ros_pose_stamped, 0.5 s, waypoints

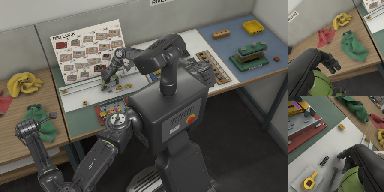R 566 -25 841, 0 2 -100, 8 100 2, 61, tips 16 -3 124, 15 102 125, 6 44 74, -10 40 66, -21 39 60. L 300 484 1100, 0 -1 -100, -100 0 0, 36, tips 15 -21 125, 24 -72 126, 6 -72 126, -10 -40 66, -22 -39 60. Base. Camera -542 517 2169, 53 -38 -76, -60 -80 -2
right_pose: {position: {x: 0.5657, y: -0.0246, z: 0.8414}, orientation: {x: -0.038, y: -0.999, z: -0.009, w: 0.002}}
right_gripper: {position: 0.0606}
right_thumb: {thumb_x: 0.0156, thumb_y: -0.0028, thumb_z: 0.1240}
right_index: {index_x: 0.0153, index_y: 0.1021, index_z: 0.1249}
right_middle: {middle_x: 0.0064, middle_y: 0.0436, middle_z: 0.0741}
right_ring: {ring_x: -0.0100, ring_y: 0.0400, ring_z: 0.0660}
right_little: {little_x: -0.0211, little_y: 0.0389, little_z: 0.0597}
left_pose: {position: {x: 0.3004, y: 0.4842, z: 1.1005}, orientation: {x: 0.707, y: -0.708, z: 0.004, w: 0.002}}
left_gripper: {position: 0.0364}
left_thumb: {thumb_x: 0.0155, thumb_y: -0.0207, thumb_z: 0.1248}
left_index: {index_x: 0.0242, index_y: -0.0720, index_z: 0.1255}
left_middle: {middle_x: 0.0061, middle_y: -0.0723, middle_z: 0.1255}
left_ring: {ring_x: -0.0098, ring_y: -0.0402, ring_z: 0.0659}
left_little: {little_x: -0.0215, little_y: -0.0393, little_z: 0.0596}
base: {forward: 0.0000, left: 0.0000, turn_left: 0.000}

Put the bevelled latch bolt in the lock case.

right_pose: {position: {x: 0.5651, y: -0.0228, z: 0.8497}, orientation: {x: -0.037, y: -0.999, z: -0.013, w: 0.002}}
right_gripper: {position: 0.0419}
right_thumb: {thumb_x: 0.0155, thumb_y: 0.0193, thumb_z: 0.1249}
right_index: {index_x: 0.0153, index_y: 0.0824, index_z: 0.1283}
right_middle: {middle_x: 0.0064, middle_y: 0.0436, middle_z: 0.0711}
right_ring: {ring_x: -0.0100, ring_y: 0.0400, ring_z: 0.0630}
right_little: {little_x: -0.0206, little_y: 0.0389, little_z: 0.0567}
left_pose: {position: {x: 0.3008, y: 0.4845, z: 1.1002}, orientation: {x: 0.707, y: -0.708, z: 0.004, w: 0.002}}
left_gripper: {position: 0.0365}
left_index: {index_x: 0.0242, index_y: -0.0721, index_z: 0.1256}
left_middle: {middle_x: 0.0061, middle_y: -0.0721, middle_z: 0.1255}
left_ring: {ring_x: -0.0098, ring_y: -0.0403, ring_z: 0.0654}
left_little: {little_x: -0.0214, little_y: -0.0393, little_z: 0.0593}
base: {forward: -0.0002, left: 0.0002, turn_left: 0.000}
